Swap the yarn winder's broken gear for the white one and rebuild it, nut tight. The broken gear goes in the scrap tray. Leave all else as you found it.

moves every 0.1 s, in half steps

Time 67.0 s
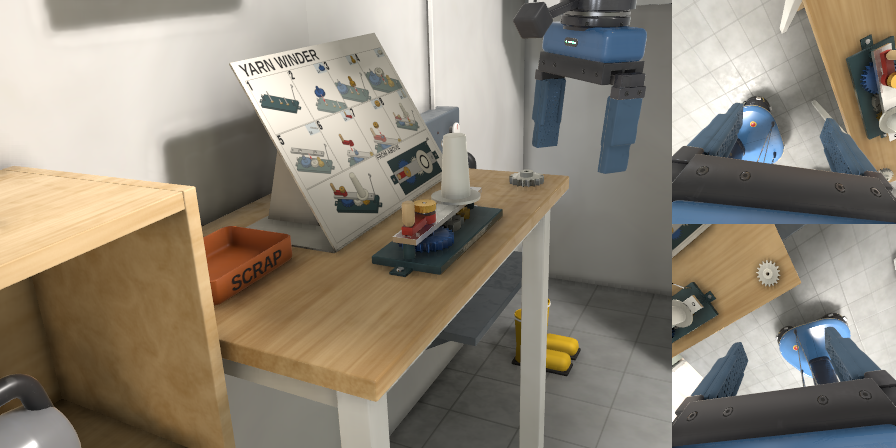C520 R598535526495600501576504565094e676502513 L560551422492600503463494593094e641517423

hold
B502502501
B506508503
B511515507
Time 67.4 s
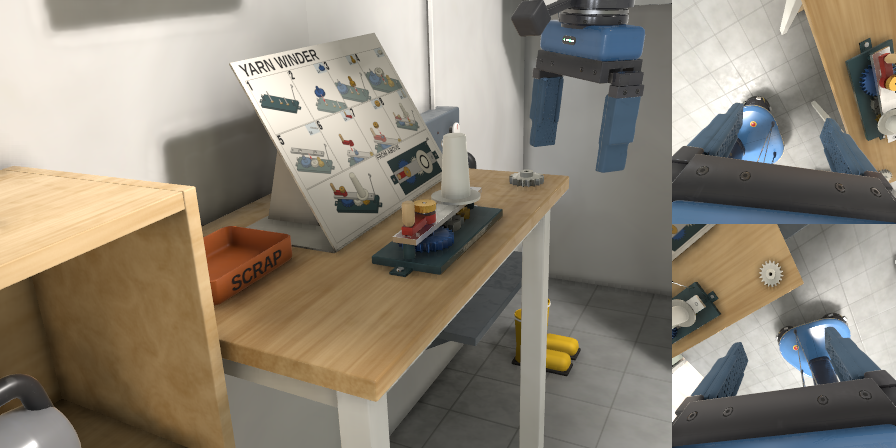C520 R595535525494600500576504565094e674502512 L559550421492600503462494592094e639517422

B517522510
B522529513
B526535515
B530540517
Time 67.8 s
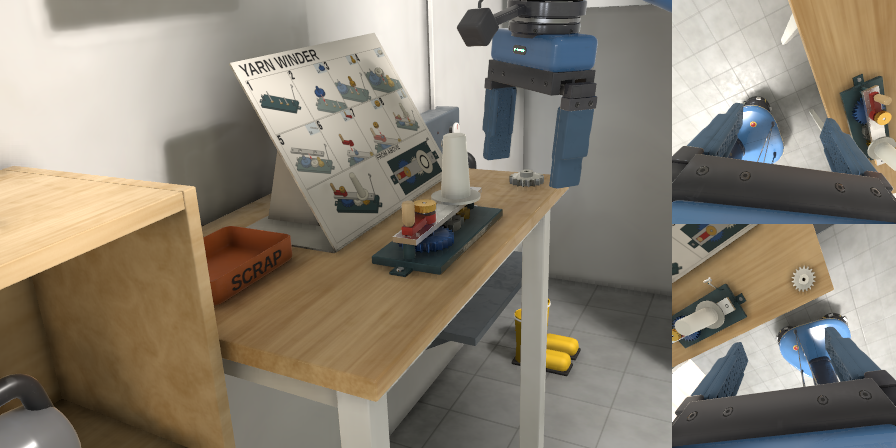C520 R575535516494600500573504568094e657502508 L543550411492600503458494591094e626517417

R499500499 B532543519
B533544520
B533545520
B533544519
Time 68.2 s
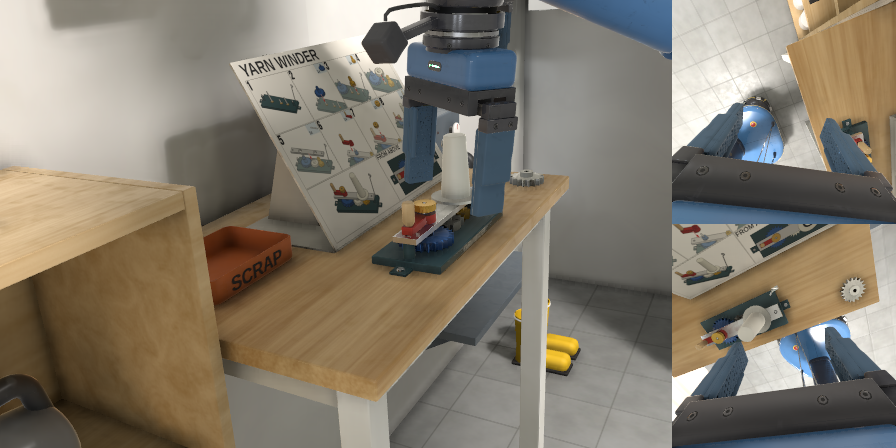C520 R547535503495600500569504573094e629502500 L521551395492600502453494588094e604517407

B531542519
B529539517
B525534515
B521528513
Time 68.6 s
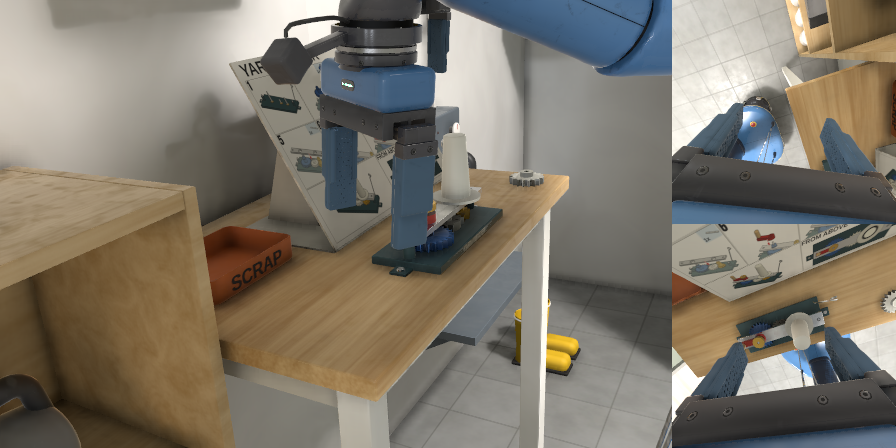C520 R524536490495600500565503576094e606502491 L504551381492600502449494586094e585517396

B516522510
B511515506
B506506503
hold
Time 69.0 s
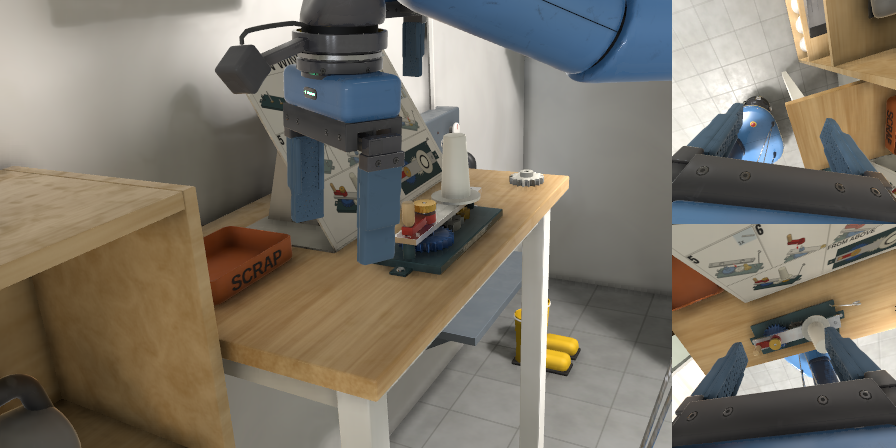C520 R517536486495600500564503577094e596502487 L498551377492600502447494585094e578517392

hold
hold
hold
hold
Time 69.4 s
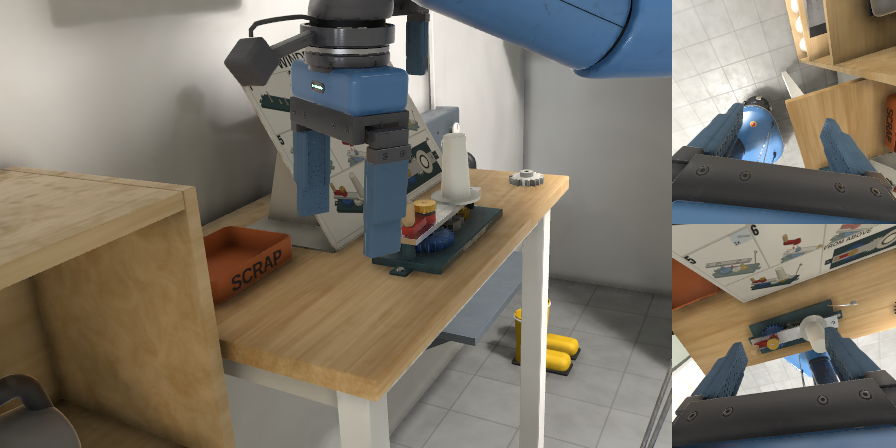C520 R518535487494600499564504577094e597502487 L499550378492600502447494585094e578517392

R493496496499508501500 L493502510500496503500
R490490496497520506500 L490500527500492506500
R486480494494538511500 L485498554501488513500
R483474491490554515500 L481498578504482518500
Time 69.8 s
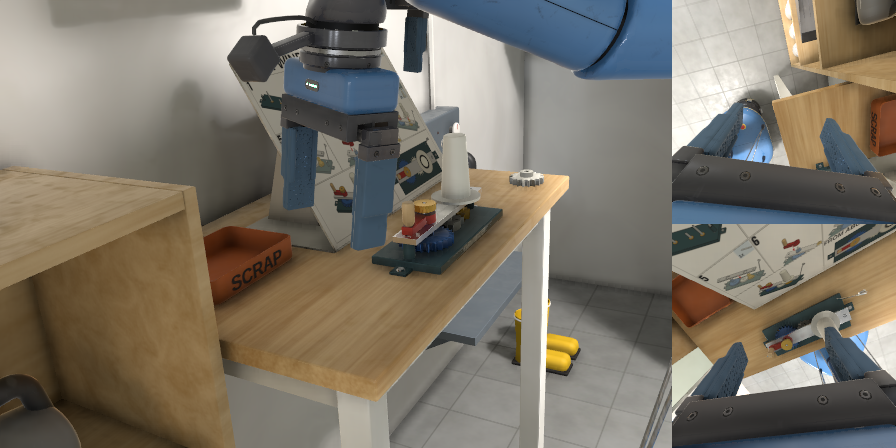C520 R515532485488599498578510561094e597502487 L496551386485599501442490581094e580517394

R480468489486564517500 L482500593507478521500
R477464486484568518500 L484500600511478523500
R476464484480570517500 L489500603517478523500
R478464483477570517500 L495500606521478521500
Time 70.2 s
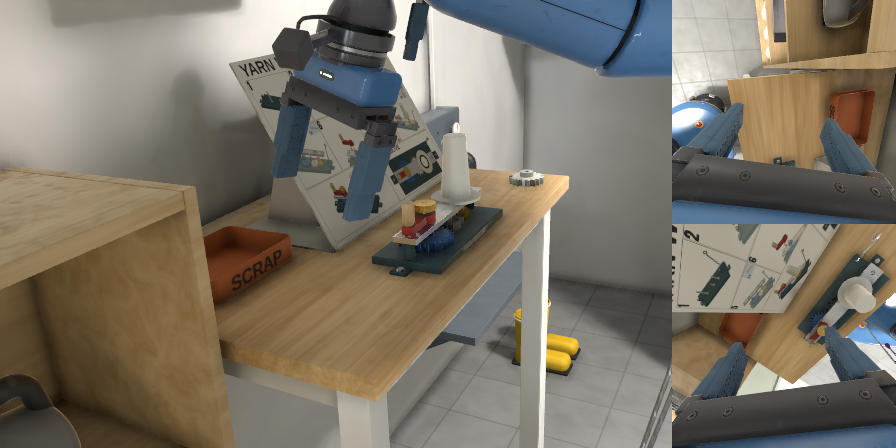C520 R510525482473596494596527512094e598503487 L493551408468595506432473568094e587518396

R480466486474568514500 L503500606524478521500
R485466487472568514500 L510500605527480519500
R487468490469568511500 L516498599528482514500
R490472490466566511500 L520498586527484513500
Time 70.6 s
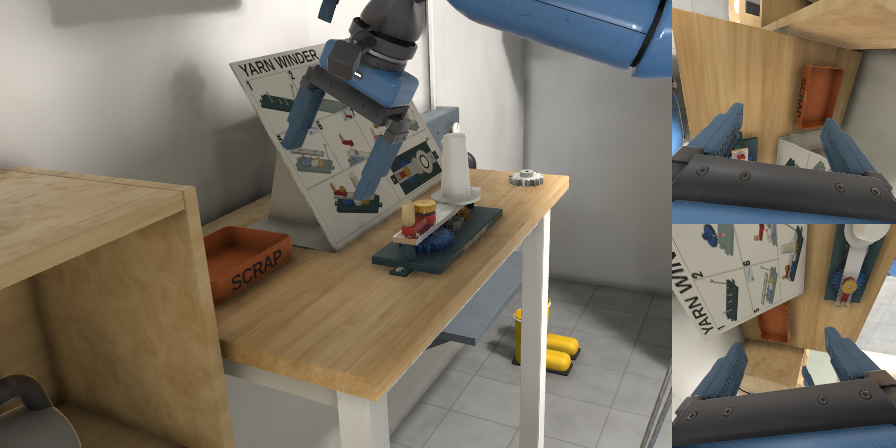C520 R506517479461591491584532457094e599503486 L495551430454587517428452550094e594518395

R492476491465566510500 L516500562520490509500
R494478491463566505500 L511498537513496504500
R494480491460564505500 L506500517508498503500
R497486494459564504500
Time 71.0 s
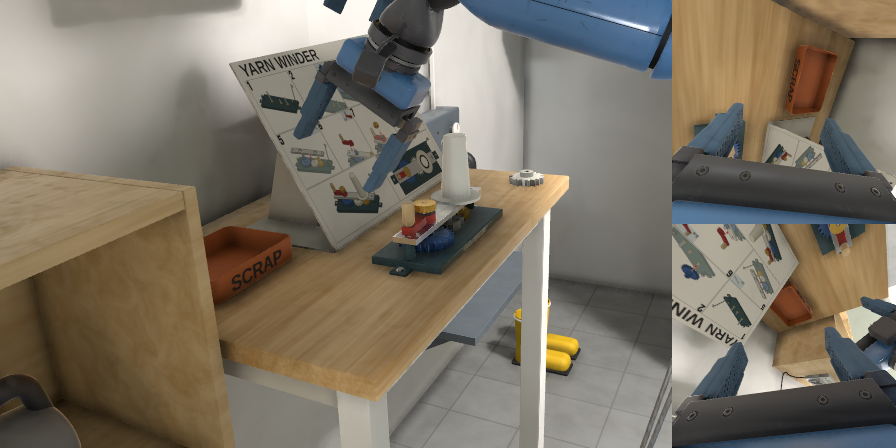C520 R505513477451586487550516415094e601505486 L497551437450584523428446543094e598518393

R503490497459562501500
R504492499458562500500
R506498500456562498500
R507502501455560497500
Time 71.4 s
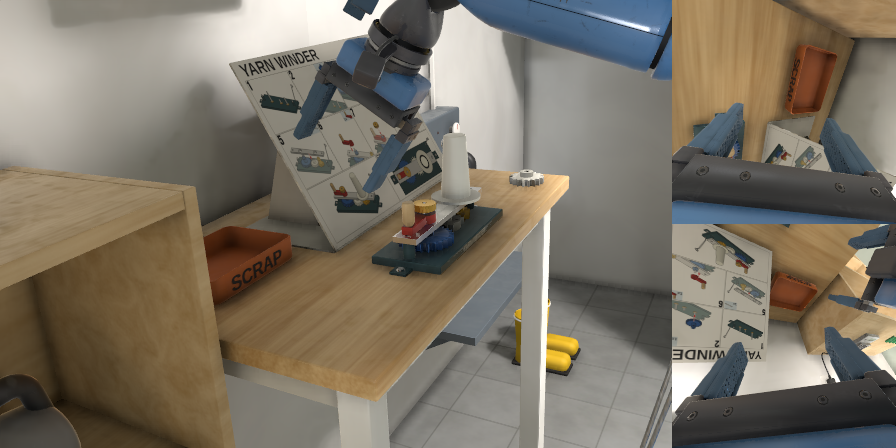C520 R506512477445582485504485401094e605507487 L497551437450584523428445543094e598518393

R510506502455560494500
R511510503455560494500
R513514504455558491500
R514520506455558491500
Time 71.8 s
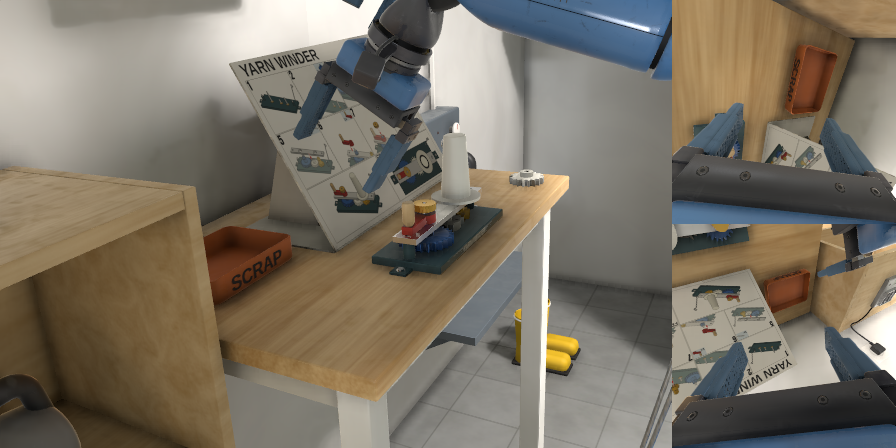C520 R509515478442580482461454421094e610509488 L497551437450584523428446543094e598518393

R518522507453560490500
R521526507455558488500
R523530509455558485500
R524532510455558485500
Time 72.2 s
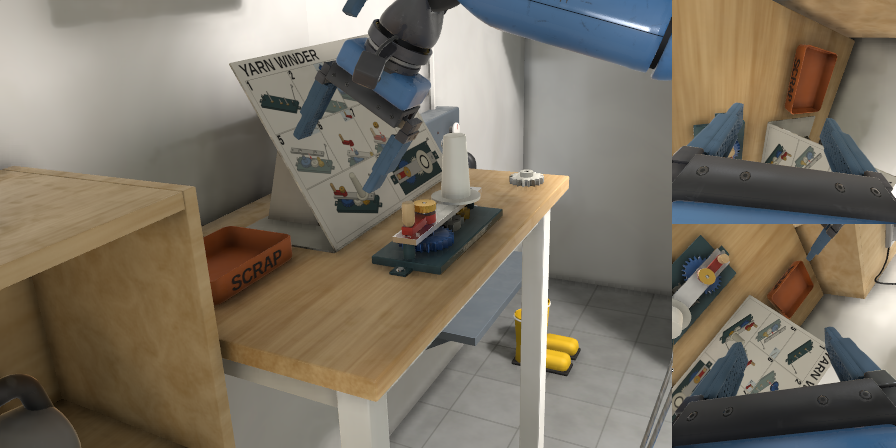C520 R513521480442579481428439466094e617512488 L497551437450584523428446543094e598518393

R524534510455558485500
R527536510456558484500
R530538510456558484500
R531540512456558481500
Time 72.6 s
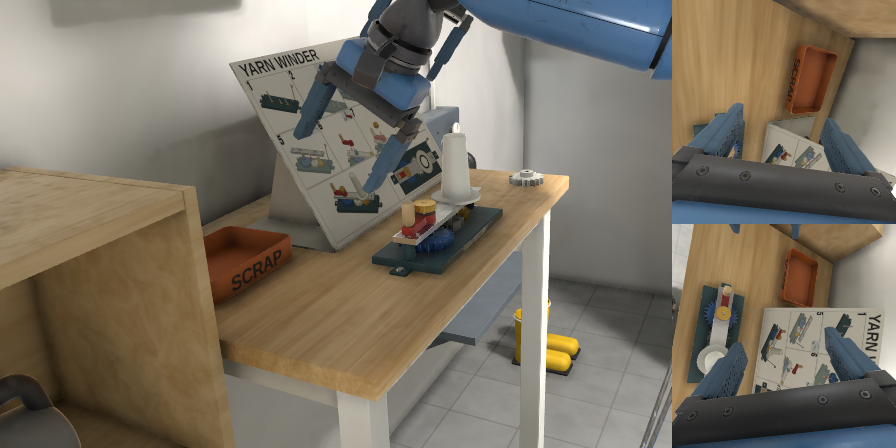C520 R519529482443580480418447521094e625515489 L497551437450584523428446543094e598518393

R532542510456560481500
R535544510458560483500
R537544509459558481500
R537542509459558481500
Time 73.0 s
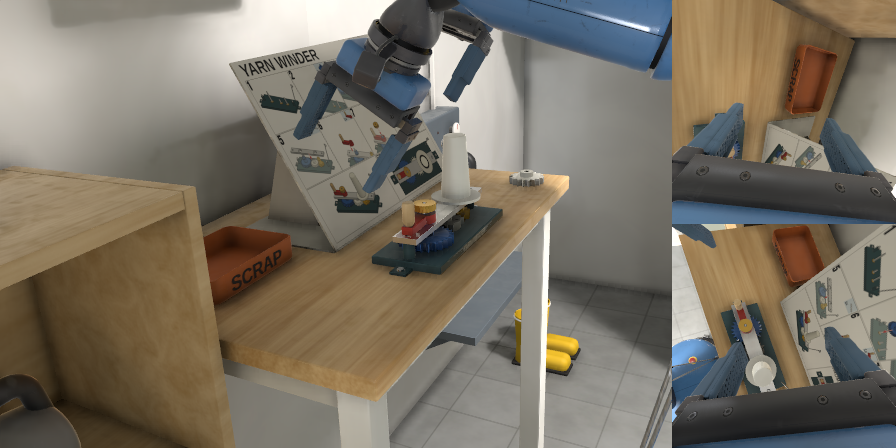C520 R527539484446581479433473569094e633517489 L497551437450584523428446543094e598518393

R535538510462556481500
R532534507466548483500
R524526504476536487500
R514516503486522491500
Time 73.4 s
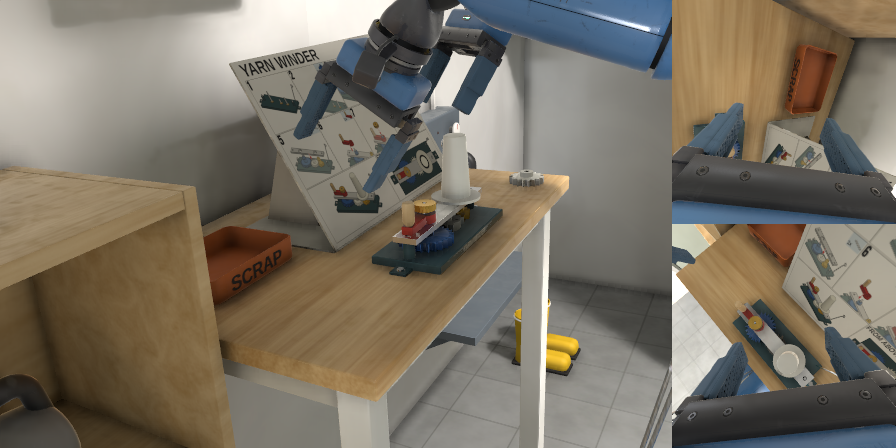C520 R533546486448583478458498591094e640517489 L497551437450584523428445543094e598518393

R507506501493510496500
R503502500
hold
hold
R500512500500500500468
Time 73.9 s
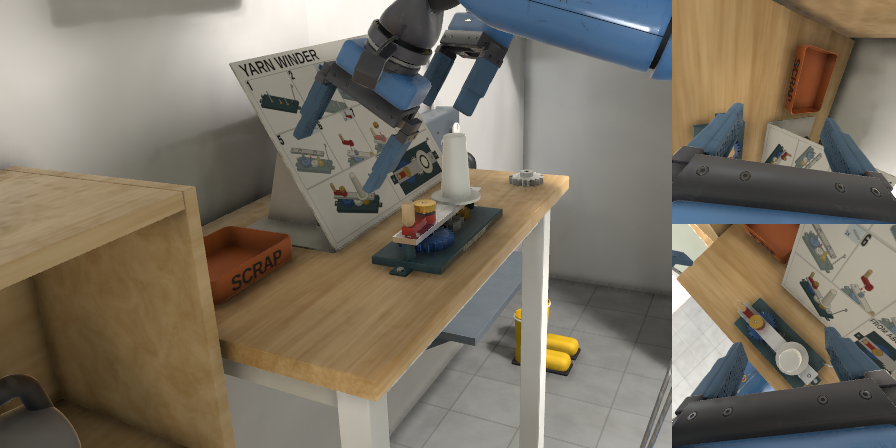C520 R534546486449583478460500592094e641518489 L497551437450584523428446543094e598518393

R503530500
R504558501
R504580501
R504584501501498501500
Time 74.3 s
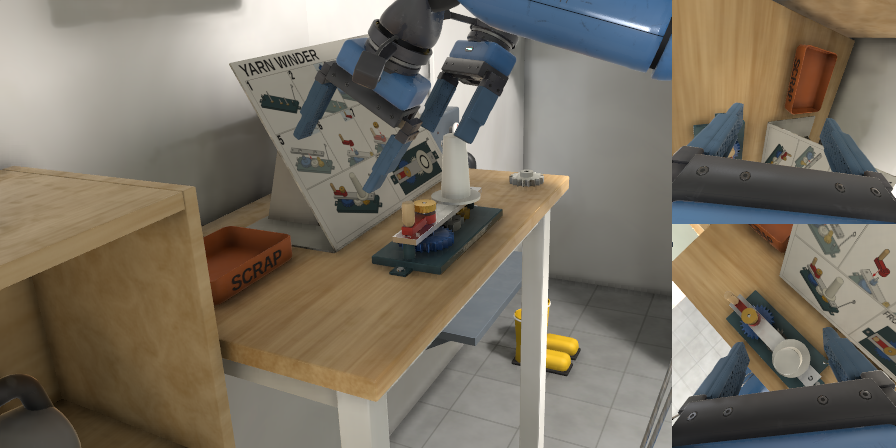C520 R534558486449583478460500592083e643518488 L497551437450584523428446543094e598518393

R503574500
R503552500
R501532501
R500516500
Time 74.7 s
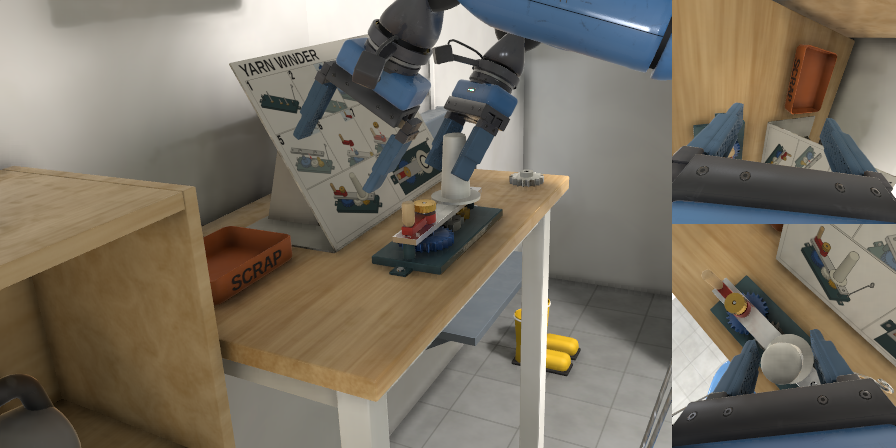C520 R535571486449583478459500591062e644518488 L497551437450584523428446543094e598518393

hold
hold
R501498501500500500460
R501498501500500500460
